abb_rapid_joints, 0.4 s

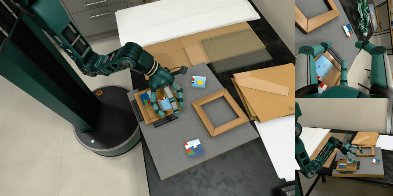R joints 25 5 123 7 -82 90, 466 -250 99, 31 -74 -59, -71 -59 37, 70, tips 0 -44 153, 36 21 152, -38 22 153. Torso joints 552. Base. Camera 449 -520 696, -11 48 -87, 99 -1 -13
MoveAbsJ [24.5,4.6,123.3,6.8,-82.2,90.0], vmax, fine, tool0;
g_MoveTo 70.2;
Set_thumb [0.0,-44.3,152.6];
Set_index [36.4,21.0,152.2];
Set_middle [-38.1,22.0,152.6];
Set_torso [551.9];
Set_base [0.0,0.0,0.0];

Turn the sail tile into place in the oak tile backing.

MoveAbsJ [33.9,17.6,104.6,13.0,-78.5,81.1], vmax, fine, tool0;
g_MoveTo 72.4;
Set_thumb [0.0,-44.6,152.6];
Set_index [37.5,22.1,152.4];
Set_middle [-38.2,21.8,152.7];
